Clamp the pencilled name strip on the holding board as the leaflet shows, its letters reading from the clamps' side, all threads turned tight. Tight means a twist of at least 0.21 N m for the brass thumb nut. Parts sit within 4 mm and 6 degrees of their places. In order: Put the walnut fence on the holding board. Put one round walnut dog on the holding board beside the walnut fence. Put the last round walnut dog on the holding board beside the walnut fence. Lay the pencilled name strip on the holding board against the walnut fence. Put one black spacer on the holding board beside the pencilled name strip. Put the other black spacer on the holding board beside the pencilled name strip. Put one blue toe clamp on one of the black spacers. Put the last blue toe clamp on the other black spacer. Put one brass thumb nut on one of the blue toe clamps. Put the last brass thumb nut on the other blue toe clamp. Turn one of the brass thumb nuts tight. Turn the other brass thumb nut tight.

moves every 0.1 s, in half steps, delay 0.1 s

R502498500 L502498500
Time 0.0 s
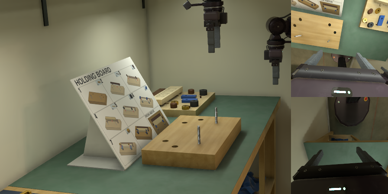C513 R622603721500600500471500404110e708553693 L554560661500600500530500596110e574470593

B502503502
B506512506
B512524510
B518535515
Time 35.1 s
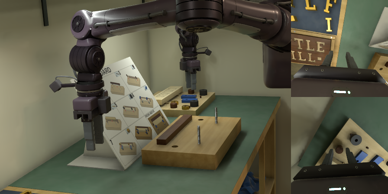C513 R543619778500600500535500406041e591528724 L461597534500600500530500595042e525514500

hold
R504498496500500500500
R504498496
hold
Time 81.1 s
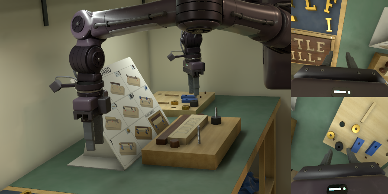C513 R540611721500600500476500597046e611520727 L461597534500600500530500595042e526515500

hold
R502506498
R502518496
R500528496
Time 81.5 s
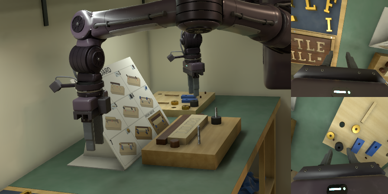C513 R540612721500600500476500597046e611520727 L461597534500600500530500595042e525515500

R500536498
R502532498
R504522500500500502460e492512501
R502512500500500502460e498512502
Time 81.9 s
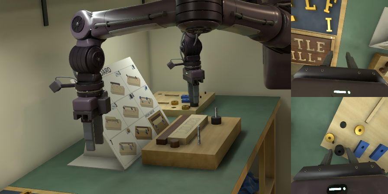C513 R540619720500600500476500597046e608522727 L461597534500600500530500595042e525515500

R502504500500500500460
hold
R502498498500500500460
R502498498500500500490
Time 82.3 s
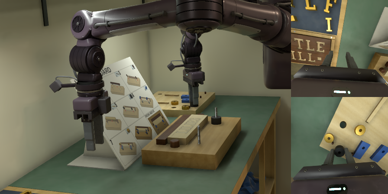C513 R540620720500600500476500597034e608524727 L461597534500600500530500595042e526515500

R502498500500500500490
R502496500500500500490
R504492500
R502486500
R502480498
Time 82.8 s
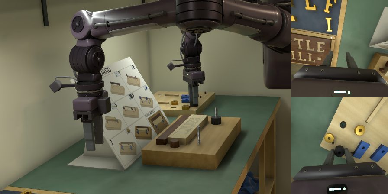C513 R540619720500600500476500597033e609523727 L461597534500600500530500595042e525515500

R501474490
R500470476
R498472448
R496478420
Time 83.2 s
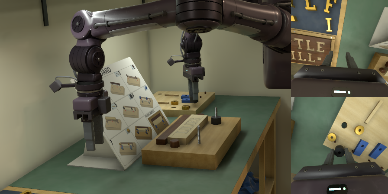C513 R540614718500600500476500597033e610522727 L461597534500600500530500595042e525515500

R493482398
R492484388e447476488
R492484384
R492484382
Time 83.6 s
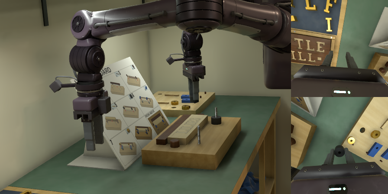C513 R538610697500600501476499597033e602519726 L461597534500600500530500595042e525515500

R494484382
R494484382
R494484382e416462452
R494484382e415454438
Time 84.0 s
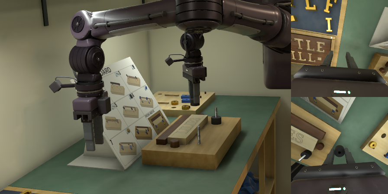C513 R536607671500600501476499597033e586515720 L461597534500600500530500595042e525515500

R492482384e417468434
R494484384e421484431
R494484384e425490425
R492484386e430492419
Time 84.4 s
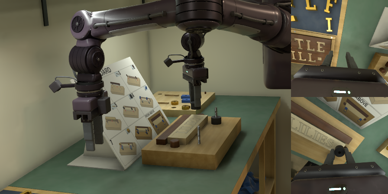C513 R534603645500600501476499597033e568507705 L461597533500600500530500595042e526515500

R492484384e436494412
R494484384e443496406
R494482384e459478397
R492484388e469476394
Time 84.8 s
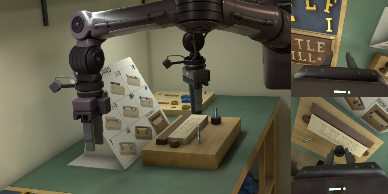C513 R532600619500600500476500597033e554505685 L461597533500600500530500595042e526515500

R495490400e476490407
R496496416e481502423
R498502440
R499508462
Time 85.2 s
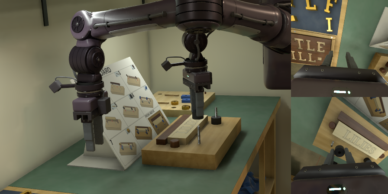C513 R531598596500600501476499597033e548502664 L461597533500600500530500595042e525515500

R501506482
R502502494
hold
hold
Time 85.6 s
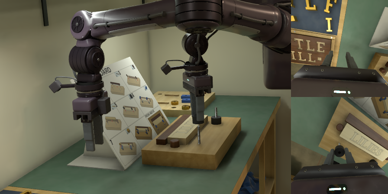C513 R530599591500600500476500597033e547504658 L461597534500600500530500595042e525515500

hold
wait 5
R504502502
R504504504
R504508504
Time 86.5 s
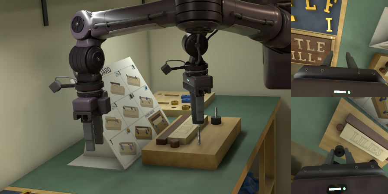C513 R530600591500600500476500597033e547504658 L461597533500600500530500595042e525515500

R504510502
R504512500
R504514500
R504526502
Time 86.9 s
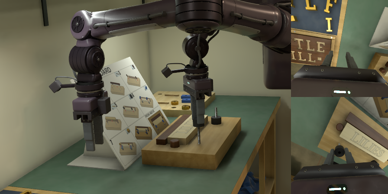C513 R531602591500600500476500597033e547505658 L461597534500600500530500595042e525515500

R502536502
R502538502
R502536502
R502530502
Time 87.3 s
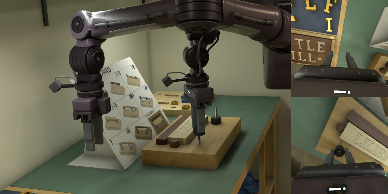C513 R531609591500600500476500597033e545509657 L461597533500600500530500595042e525515500

R504524502
R504518502
R502514502
hold
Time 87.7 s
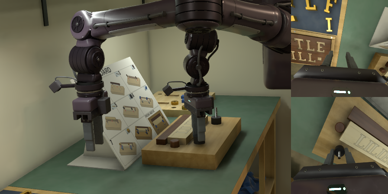C513 R531615591500600500476500597033e544512656 L461597533500600500530500595042e525515500

hold
hold
R502498502
hold
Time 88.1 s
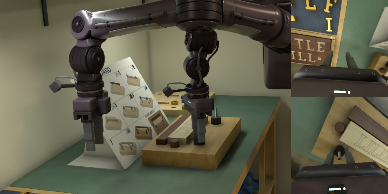C513 R531616591500600500476500597033e544513656 L461597533500600500530500595042e525515500

hold
hold
R502500502500500500513
hold
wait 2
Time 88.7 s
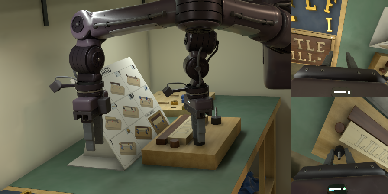C513 R531616591500600500476500597033e544513656 L461597534500600500530500595042e525515500

hold
hold
R504496500
R504488502
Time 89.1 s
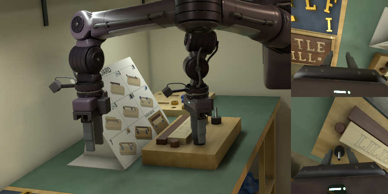C513 R530616591500600500476500597046e544513656 L461597533500600500530500595042e525515500

R504480502
R502470502
R502460500
R504450502
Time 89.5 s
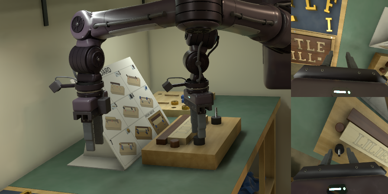C513 R530611591500600500476500597046e545511657 L461597534500600500530500595042e525515500

R505450512500506502496
R504460536500522500500
R504474564500540500500
R504490590500556500500
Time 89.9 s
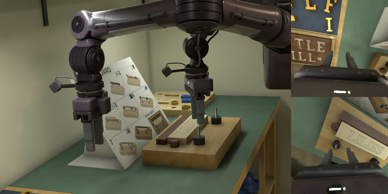C513 R531601596500600500487500599046e547506662 L461597533500600500530500595042e525515500

R505502608500566500500e526498590
R508508616500572500500e538488588
R508508614500574500500e544496591
R506508614500574500500e549512593
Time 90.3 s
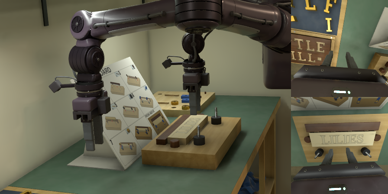C513 R531602620499600500538500593042e553505682 L461597534500600500530500595042e525514500

R506508614500572500500e554518590
R506508616500572500500e562520584
R508508616500574500500e565520574
R506508616500574500500e569520567
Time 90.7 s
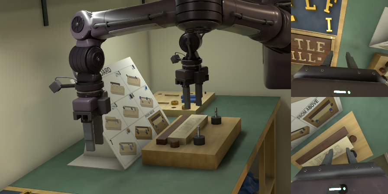C513 R532604645499600500582501558042e565508703 L461597534500600500530500595042e526515500

R506508616500572500500
R506508616500572500500
R506508616500574500500
R506508616502574498500
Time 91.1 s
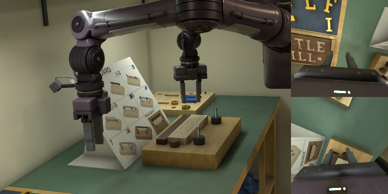C513 R533606670499600499600501505042e582513717 L461597534500600500530500595042e526514500

R506508616502572500500e558520526
R506508614500572500500e554516520
R506508614500572500500e545516515
R506508614500572500500e537516511
